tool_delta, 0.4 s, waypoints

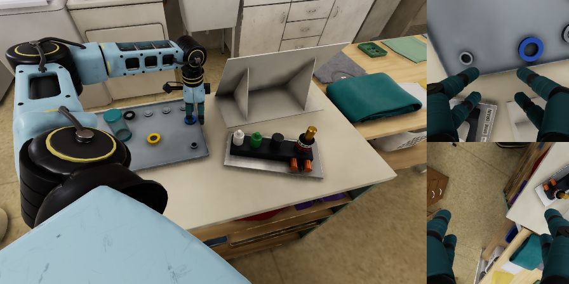R 476 108 132, 0 100 0, -69 0 72, 112, tips 19 -66 131, 19 66 131, -19 66 131, -19 -66 131. L -58 498 505, 1 100 -1, -2 1 100, 45, tips 19 31 131, 19 -31 131, -19 -31 131, -19 31 131. Base. Head 46 52. Camera 596, 0 79 61, 100 0 0

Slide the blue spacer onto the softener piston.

R500500500 L532564534498501476501t500500500i500500500m500500500r500500500 B500500500 E500500
